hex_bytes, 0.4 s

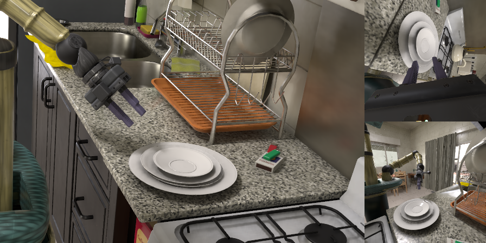R -46 592 1368, 76 61 -23, 58 -79 -18, 36. Camera 719, 5 40 92, 99 -12 0

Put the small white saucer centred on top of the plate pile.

7FF82A7C77FD7F58055C2
